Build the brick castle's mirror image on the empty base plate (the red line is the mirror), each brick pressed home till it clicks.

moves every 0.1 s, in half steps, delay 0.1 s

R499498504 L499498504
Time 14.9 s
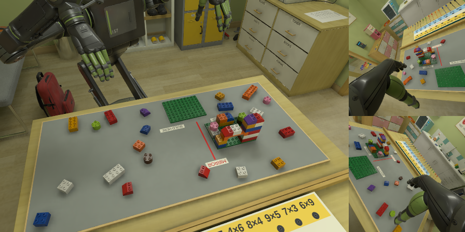C546 R441597404500600500568500426096t515488623i521606624m504606625r487607622l472604602e361590423 L534579452500600500433500574096t515512623i521394624m504394625r487393622l472396602e531564538

hold
Li501500500r500511501l500502501
Li502500500m501500500r500542494l502524507
Li502500500m502500500r502563467l506554496
Lr503550448l507561468
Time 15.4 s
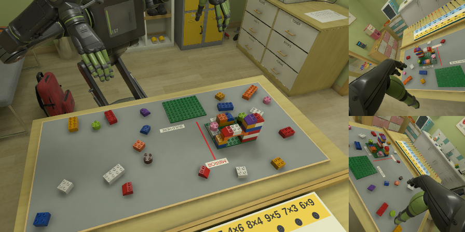C546 R441597404500600500568500426096t515488623i521606624m504606625r487607622l472604602e361590423 L534579452500600500433500574096t515512623i523395624m505394625r487424620l473411608e531564538

Ll505538455
Ll501511465
Ll500500486
Lr500500498l501500496
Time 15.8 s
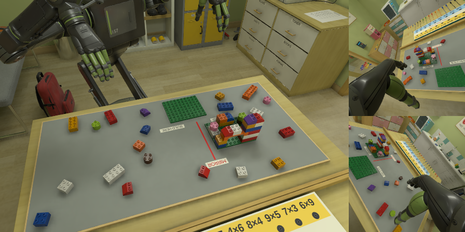C546 R441597404500600500568500426096t515488623i521606624m504606625r487607622l472604602e361590423 L534579452500600500433500574096t515512623i523394624m506394625r490460571l478462564e531564538

Lr500499496l501499497
Ri501500500r500489501l500498501 Ll500499497
Ri502500500m501500500r500458494l502476507 Lr500500498
Ri502500500m502500500r502437467l506446496 Lr500500499
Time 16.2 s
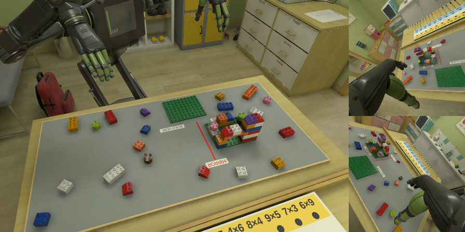C546 R441597404500600500568500426096t515488623i522605624m504606625r487599622l472602603e361590423 L534579452500600500433500574096t515512623i523394624m506394625r490460567l479461560e531564538

Rm502500500r503450448l507439468
Rl505462455
Rl501489465
Rl500500486
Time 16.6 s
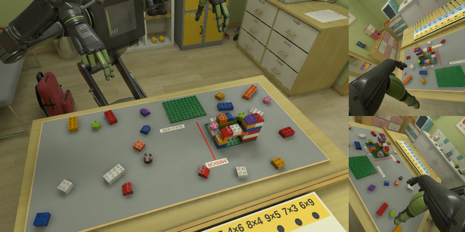C546 R441597404500600500567500426096t515488623i523606624m506606625r490540572l479537570e361590423 L534579452500600500433500574096t515512623i523394624m506394625r490460566l479461560e531564538

Rr500501495l501500495
Rl501501497 B503501498
Rl500501497 B512504493
Rl500501499 B525508487
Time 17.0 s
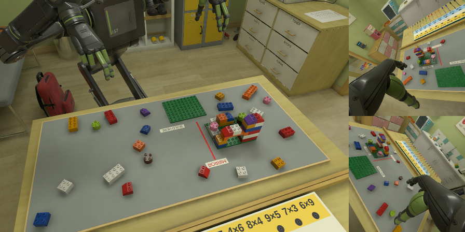C546 R441597404500600500567500426096t515488623i523606624m506606625r490540567l479538561e361590423 L534579452500600500433500574096t515512623i523394624m506394625r490460566l479461560e531564537

R508500497 B536512482
B544515477
B550517474
B553518472
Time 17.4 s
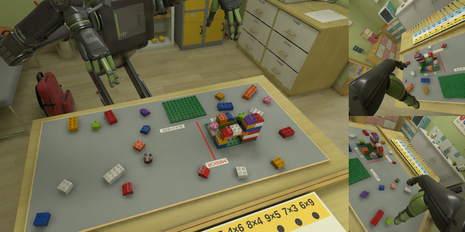C546 R448597394500600500563500422096t515488623i523606624m506606625r490540566l479539560e369590419 L545580436500600500437500578096t515512623i523394624m506394625r490460566l479461560e544565524

L498496502 B552517473
B548515474
B542513478
B533511482
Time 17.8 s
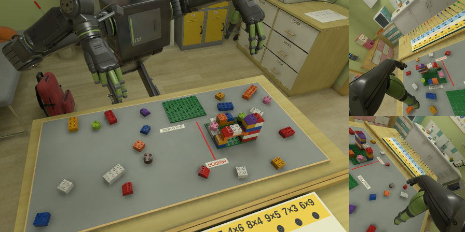C546 R457597380500600500556500417096t515488623i523606624m506606625r490540566l479539560e379590412 L556580414499600500444499583096t515512623i523394624m506394625r490460566l479461560e563564501

B523508488
B511504494
hold
hold
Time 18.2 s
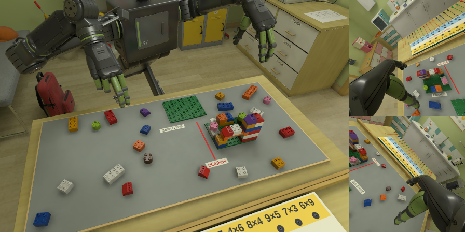C546 R460597375500600500553500415096t515488623i523606624m506606625r490540566l479539560e384590408 L560580406499600500447499585096t515512623i523394624m506394625r490460566l479461560e572564491

hold
hold
hold
hold
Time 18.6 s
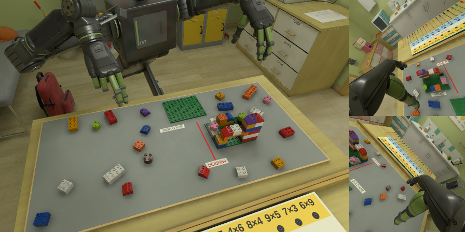C546 R458596375500600500553500415096t515488623i523606624m506606625r490540566l479539560e384590408 L559579407500600500447500585096t515512623i523394624m506394625r490460566l479461560e571564491

hold
hold
hold
hold
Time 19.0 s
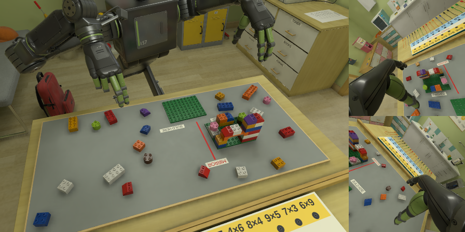C546 R459597375500600500553500415096t515488623i523606624m506606625r490540566l479539560e384590408 L560579406500600500447500585096t515512623i523394624m506394625r490460566l479461560e571564491

R504500503
R509502505504500497500
R515508512509500493500
R524512517514500488500
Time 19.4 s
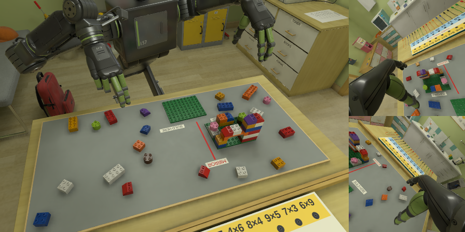C546 R460597376502600502553501415096t515488623i523606624m506606625r490540566l479539560e384590408 L560579406500600500447500585096t515512623i523394624m506394625r490460566l479461560e571564491

R533518525520500483500
R540522530527502479500e498510500
R548524537534504474500e500508500
R552522545540506471500e498516500
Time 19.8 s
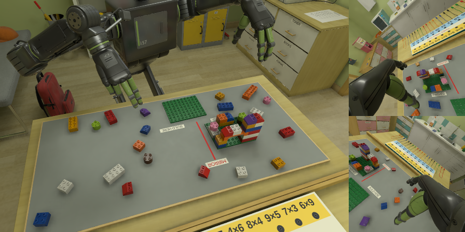C546 R467602380513598516553507416096t515488623i523606624m506606625r490540566l479539560e384592408 L560579406500600500447500585096t515512623i523394624m506394625r490460566l479461560e571564491

R556520550549508468500e498520500
R559516554559512465500e500520500
R559510554569516465500e498522500
R560500552577522466500e500524500
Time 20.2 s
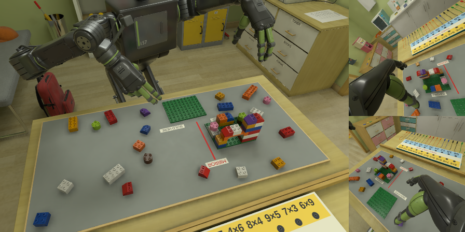C546 R482606394540575553552529419096t515488623i523606624m506606625r490540566l479539560e384596407 L560580406500600500447500585096t515512623i523394624m506394625r490460566l479461560e571564491

R558488546585526467500e500526500
R554480535595532466500e500528502
R550470515603536467500e493526505
R545466492607540470500
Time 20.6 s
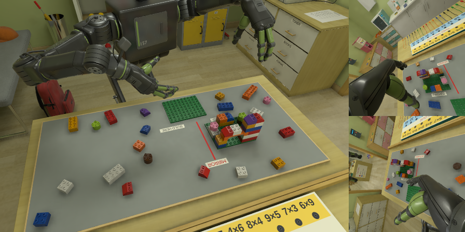C546 R496601403567515573548565442096t515488623i523606624m506606625r490540566l479539560e384602408 L560579406500600500447500585096t515512623i523394624m506394625r490460566l479461560e571565491

R537468467607542472500
R528470443601544471500
R517474421593546470500e495518505
R505480404585550471500
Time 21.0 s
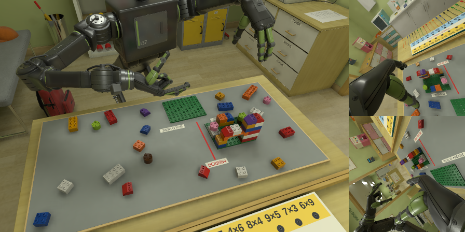C546 R504592392581452533555583487096t515488623i523606624m506606625r490540566l479539560e383608409 L560579406500600500447500585096t515512623i523394624m506394625r490460566l479461560e571564491

R489486386576554472500
R473486369570558471500
R453486351569562469500
R429486335567566465500
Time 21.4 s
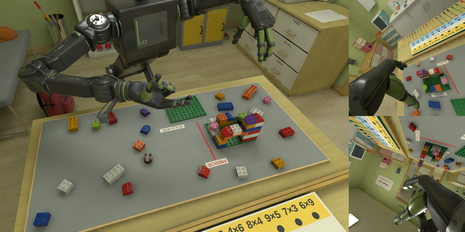C546 R501588366571434474569572505096t515488623i523606624m506606625r490540566l479539560e383610409 L560579406500600500447500585096t515512623i523394624m506394625r490460566l479461560e571564491

R401486321572572459500
R370488313580578448500
R344494324581578434500
R334504353578574426500
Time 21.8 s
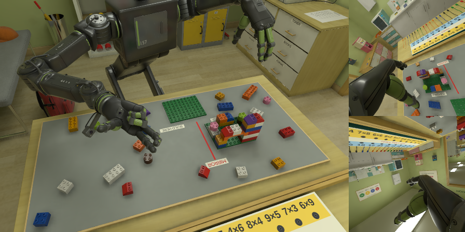C546 R473587319510458410592538492096t515488623i523606624m506606625r490540566l479539560e385607407 L560579406500600500447500585096t515512623i523394624m506394625r490460566l479461560e571564491

R337512390573570423500e522476487
R351518426565566420500e520466487
R369520454557564421500e520466488
R388522479552560424500e520470488
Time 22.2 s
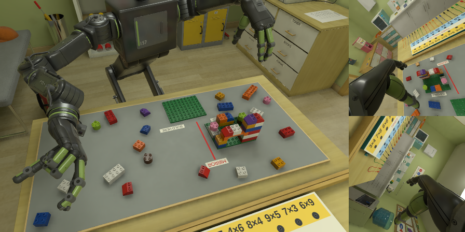C546 R436595296454522414588496452096t515488623i523606624m506606625r490540566l479539560e389602405 L560579406500600500447500585096t515512623i523394624m506394625r490460566l479461560e571564491

R407522498548556428500e519468492 Le498500498
R428520513543552431500e517468492
R445518521541548435500e517470494
R460514527538544441500e519476494
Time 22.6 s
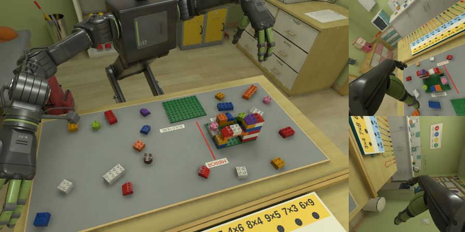C546 R417603297454575453552480417096t515488623i523606624m506606625r490540566l479539560e393595403 L560579406500600500447500585096t515512623i523394624m506394625r490460566l479461560e571564491

R472508531533538448500e515478496
R482504532528534455500e510480497
R488500531525528461500e508480499
R494498527523522467500e510484499
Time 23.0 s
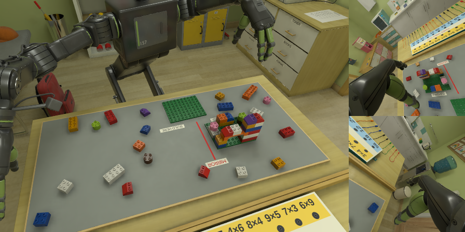C546 R412607305480597484520488403096t515488623i523606624m506606625r490540566l479539560e395590403 L560579406500600500447500585096t515512623i523394624m506394625r490460566l479461560e571564491

R497496524518520472500e508488499
R500494518513514480500e508488497
R502494514510510487500e508490499
R501496510505506493500
